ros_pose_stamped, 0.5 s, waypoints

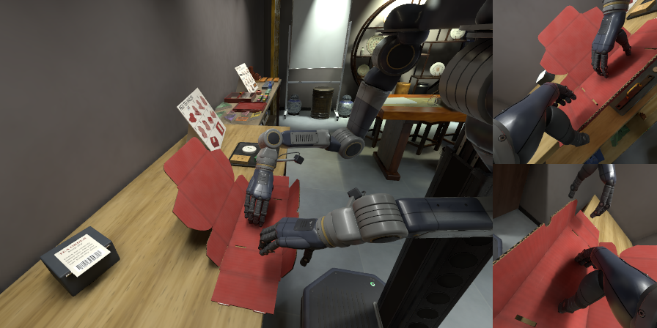R 428 28 815, 12 1 -99, -1 100 1, 92, tips 15 -8 124, 20 100 125, 4 98 125, -13 100 122, -27 99 105. L 341 215 869, 21 -5 -98, -95 23 -22, 77, tips 14 -1 125, 21 -92 126, 4 -93 125, -12 -93 122, -27 -92 108. Base. Camera 334 584 1317, 21 -84 -49, -97 -22 -4
right_pose: {position: {x: 0.4283, y: 0.0280, z: 0.8154}, orientation: {x: -0.005, y: 0.998, z: 0.006, w: 0.059}}
right_gripper: {position: 0.0916}
right_thumb: {thumb_x: 0.0153, thumb_y: -0.0076, thumb_z: 0.1239}
right_index: {index_x: 0.0204, index_y: 0.0998, index_z: 0.1248}
right_middle: {middle_x: 0.0036, middle_y: 0.0983, middle_z: 0.1248}
right_ring: {ring_x: -0.0126, ring_y: 0.1001, ring_z: 0.1217}
right_little: {little_x: -0.0275, little_y: 0.0992, little_z: 0.1045}
left_pose: {position: {x: 0.3407, y: 0.2151, z: 0.8691}, orientation: {x: -0.616, y: 0.780, z: -0.086, w: 0.068}}
left_gripper: {position: 0.0765}
left_thumb: {thumb_x: 0.0145, thumb_y: -0.0007, thumb_z: 0.1246}
left_index: {index_x: 0.0208, index_y: -0.0920, index_z: 0.1256}
left_middle: {middle_x: 0.0041, middle_y: -0.0925, middle_z: 0.1255}
left_ring: {ring_x: -0.0125, ring_y: -0.0929, ring_z: 0.1217}
left_little: {little_x: -0.0274, little_y: -0.0924, little_z: 0.1080}
base: {forward: 0.0000, left: 0.0000, turn_left: 0.000}

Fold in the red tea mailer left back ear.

right_pose: {position: {x: 0.4271, y: 0.0265, z: 0.8033}, orientation: {x: -0.008, y: 0.999, z: 0.002, w: 0.054}}
right_gripper: {position: 0.0885}
right_thumb: {thumb_x: 0.0154, thumb_y: -0.0044, thumb_z: 0.1242}
right_index: {index_x: 0.0213, index_y: 0.0986, index_z: 0.1252}
right_middle: {middle_x: 0.0036, middle_y: 0.0992, middle_z: 0.1251}
right_ring: {ring_x: -0.0126, ring_y: 0.1005, ring_z: 0.1217}
right_little: {little_x: -0.0274, little_y: 0.0993, little_z: 0.1045}
left_pose: {position: {x: 0.3430, y: 0.2669, z: 0.8827}, orientation: {x: -0.618, y: 0.783, z: -0.054, w: 0.046}}
left_gripper: {position: 0.0764}
left_thumb: {thumb_x: 0.0145, thumb_y: -0.0004, thumb_z: 0.1247}
left_index: {index_x: 0.0208, index_y: -0.0918, index_z: 0.1256}
left_middle: {middle_x: 0.0041, middle_y: -0.0927, middle_z: 0.1255}
left_ring: {ring_x: -0.0124, ring_y: -0.0931, ring_z: 0.1217}
left_little: {little_x: -0.0278, little_y: -0.0945, little_z: 0.1071}
